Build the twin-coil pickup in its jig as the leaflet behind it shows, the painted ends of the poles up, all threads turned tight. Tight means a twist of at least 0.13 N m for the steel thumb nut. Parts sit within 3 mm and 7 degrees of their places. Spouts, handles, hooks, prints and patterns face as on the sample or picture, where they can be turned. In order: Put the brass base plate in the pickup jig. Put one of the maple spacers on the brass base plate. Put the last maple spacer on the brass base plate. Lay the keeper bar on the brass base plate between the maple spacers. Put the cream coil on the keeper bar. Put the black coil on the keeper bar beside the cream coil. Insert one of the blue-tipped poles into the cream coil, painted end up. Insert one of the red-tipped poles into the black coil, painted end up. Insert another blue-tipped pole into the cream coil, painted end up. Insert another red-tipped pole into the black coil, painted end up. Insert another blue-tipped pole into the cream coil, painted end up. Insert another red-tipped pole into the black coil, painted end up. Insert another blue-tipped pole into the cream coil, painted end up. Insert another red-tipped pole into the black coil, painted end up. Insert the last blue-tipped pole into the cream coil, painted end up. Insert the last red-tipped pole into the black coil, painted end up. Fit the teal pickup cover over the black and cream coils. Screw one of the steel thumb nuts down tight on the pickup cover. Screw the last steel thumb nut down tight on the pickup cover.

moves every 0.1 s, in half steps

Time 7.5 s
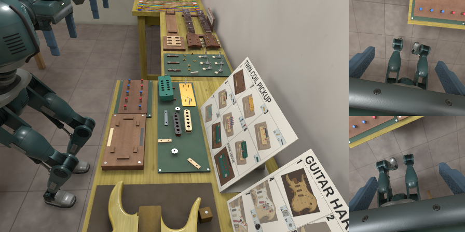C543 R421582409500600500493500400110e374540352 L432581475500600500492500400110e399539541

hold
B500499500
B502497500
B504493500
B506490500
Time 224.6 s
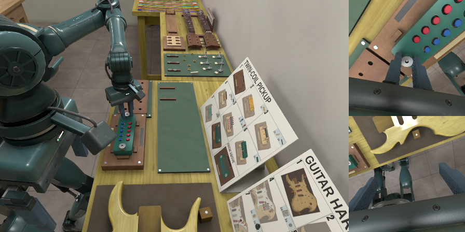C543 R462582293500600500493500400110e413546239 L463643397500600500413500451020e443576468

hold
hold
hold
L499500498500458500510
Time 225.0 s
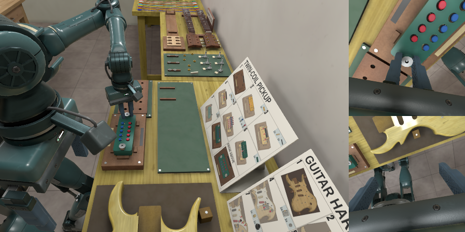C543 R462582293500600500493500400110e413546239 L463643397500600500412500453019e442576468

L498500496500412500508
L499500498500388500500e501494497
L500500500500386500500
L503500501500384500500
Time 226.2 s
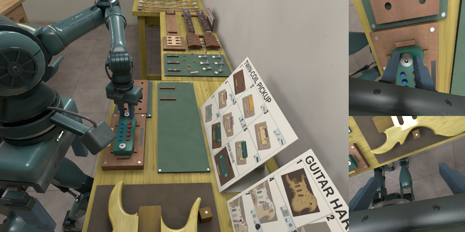C543 R462582293500600500493500400110e413546239 L463643397500600500597500474027e443574468

L500498500500474500500
hold
L502500499500500500500
hold
hold
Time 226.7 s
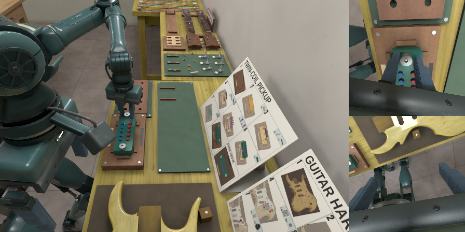C543 R462582293500600500493500400110e413545239 L463643397500600500598500479027e443573467

hold
hold
hold
L500502500
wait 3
L498500501500544500487
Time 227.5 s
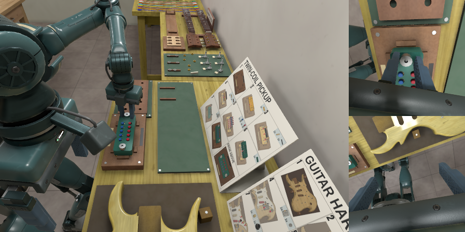C543 R462582293500600500493500400110e413545239 L463643397500600500598500479027e443573467

L498500501500590500500e498502501
L498500501500612500500
L500500500500614500500
L498500501501614502500e499500503
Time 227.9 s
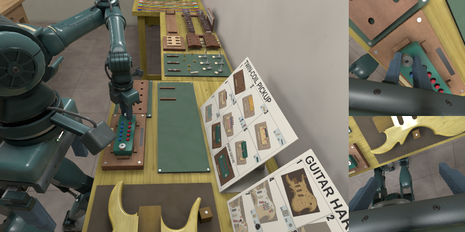C543 R462582293500600501493501400110e413546239 L463643397500600500569500428021e442575468

L499500503501606502492
L498500501500570500500
L498500501500532500500
hold
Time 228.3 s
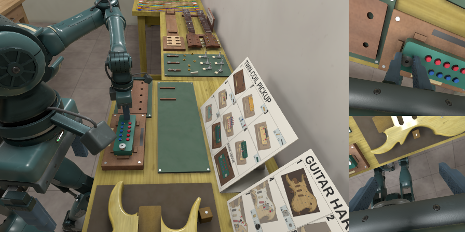C543 R462582293500600500493500400110e413546239 L463643397500600499517499401020e442575468

L500500500501504502504
hold
hold
L499500503500548500500
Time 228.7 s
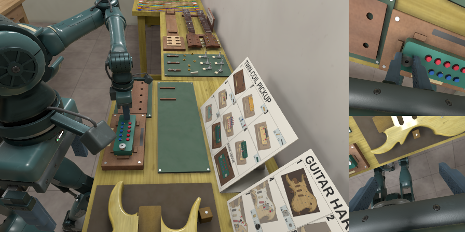C543 R462582293500600500493500400110e413546239 L463643397500600500516500401020e442575468

L499500503500588500500
L499500503500570500500
L500500500500528500500
hold
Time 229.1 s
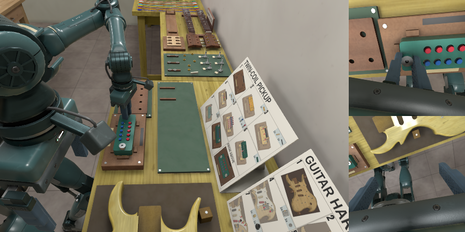C543 R462582293500600500493500400110e413546239 L463643397500600499474499403019e442576469

L500500500502502499504
hold
L500500500500508500500
L500500500500546500500e501496497
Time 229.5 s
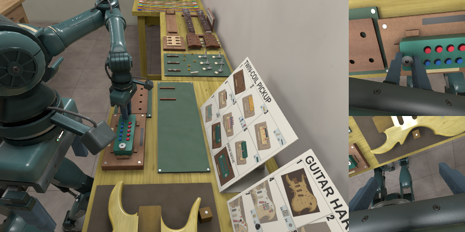C543 R462582293500600500493500400110e413546239 L463643397500600500473500404019e442576469

L501500502500582500500
L501500502500570500500
hold
hold
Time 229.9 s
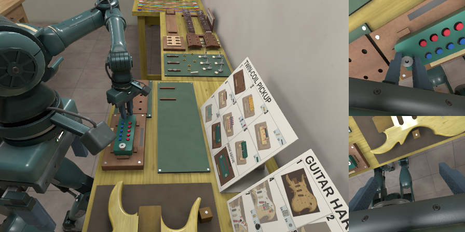C543 R462582293500600500493500400110e413545239 L463643397500600499438499421020e442576469

L500500500502504499500
L500500500502504499504
hold
L500500500500502500518
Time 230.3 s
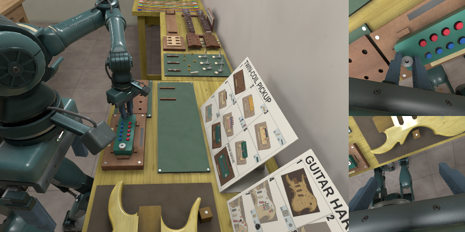C543 R462582293500600500493500400110e413545239 L463643397500600500438500422020e442576469

hold
hold
hold
L500496500
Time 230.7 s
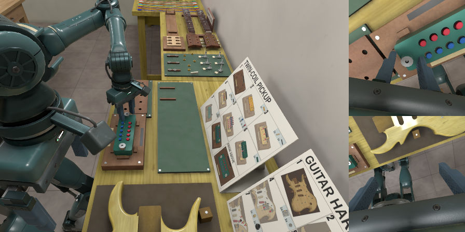C543 R462582293500600500493500400110e413545239 L463643397500600499437500422038e442576469

L498478501
L498456501
L500428500e487468501
L502410499e488460497
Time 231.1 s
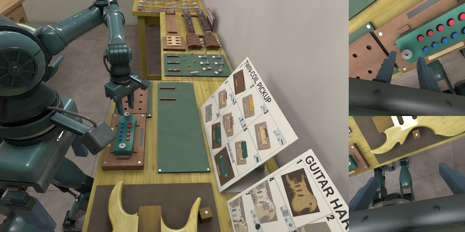C543 R462582293500600500493500400110e413546239 L463637397500600500437500422038e440573469

L501418497
L497442499
L500472500
L500490500
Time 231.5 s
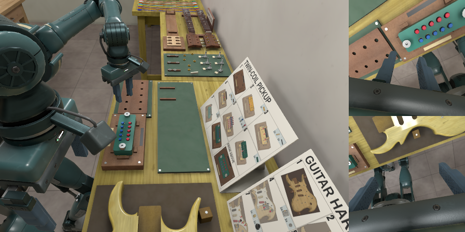C543 R462582293500600500493500400110e413546239 L463622397500600500437500422038e439568469

hold
hold
hold
hold
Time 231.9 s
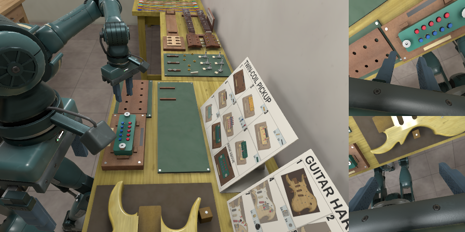C543 R462582293500600500493500400110e413546239 L463622397500600500437500422038e439568469

hold
hold
hold
hold
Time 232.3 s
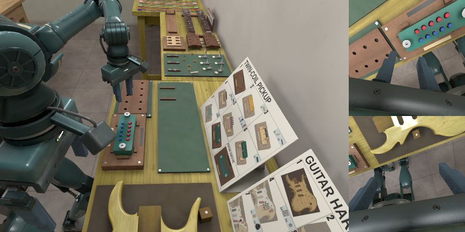C543 R462582293500600500493500400110e413546239 L463622397500600500437500422038e439568469

done
